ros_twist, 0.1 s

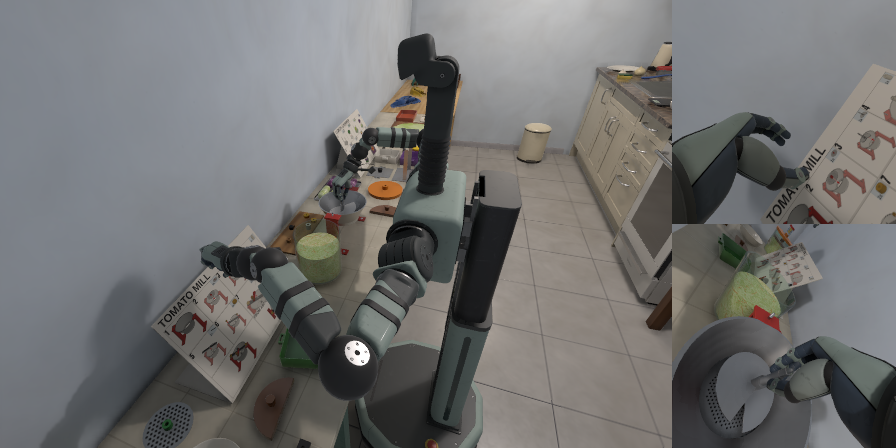R 416 -326 941, 3 7 -100, 56 82 8, 3, tips 13 29 104, 21 47 106, 5 44 105, -8 36 47. L 517 309 1093, 49 -14 -86, -83 23 -51, 44, tips 13 -11 104, 20 -68 105, 5 -68 105, -8 -34 55. Base. Camera 7 771 1629, 31 -76 -57, -94 -34 -5

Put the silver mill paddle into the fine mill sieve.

right_twist: {linear: {x: 0.000, y: -0.002, z: -0.036}, angular: {x: 0.00, y: 0.00, z: 0.00}}
right_gripper: {position: 0.000}
right_thumb: {thumb_x: 0.000, thumb_y: 0.000, thumb_z: 0.000}
right_index: {index_x: 0.000, index_y: 0.000, index_z: 0.000}
right_middle: {middle_x: 0.000, middle_y: 0.000, middle_z: 0.000}
right_ring: {ring_x: 0.000, ring_y: 0.000, ring_z: 0.000}
left_twist: {linear: {x: 0.000, y: 0.000, z: 0.000}, angular: {x: 0.00, y: 0.00, z: 0.00}}
left_gripper: {position: 0.044}
left_thumb: {thumb_x: 0.000, thumb_y: 0.000, thumb_z: 0.000}
left_index: {index_x: 0.000, index_y: 0.000, index_z: 0.000}
left_middle: {middle_x: 0.000, middle_y: 0.000, middle_z: 0.000}
left_ring: {ring_x: 0.000, ring_y: 0.000, ring_z: 0.000}
cmd_vel: {linear: {x: 0.000, y: 0.000}, angular: {z: 0.00}}
